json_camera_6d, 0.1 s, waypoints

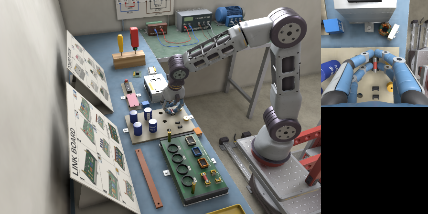R 48 4 1117, -8 61 79, 95 -18 24, 0, tips 18 -8 147, 18 7 147, -18 14 147, -18 -12 147. Base. Camera 715, 0 -79 -62
{"arm": {"position": [0.048, 0.004, 1.117], "rotation": [-0.291, -0.770, 0.568, 0.953, -0.183, 0.239], "gripper": 0.000, "thumb": [0.018, -0.008, 0.147], "index": [0.018, 0.007, 0.147], "middle": [-0.018, 0.014, 0.147], "ring": [-0.018, -0.012, 0.147]}, "base": [0.000, 0.000, 0.000]}

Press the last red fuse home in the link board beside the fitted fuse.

{"arm": {"position": [0.048, -0.001, 1.114], "rotation": [-0.300, -0.769, 0.564, 0.951, -0.197, 0.237], "gripper": 0.000, "thumb": [0.018, -0.006, 0.146], "index": [0.018, 0.003, 0.145], "middle": [-0.018, 0.009, 0.145], "ring": [-0.018, -0.005, 0.145]}, "base": [0.000, 0.000, 0.000]}
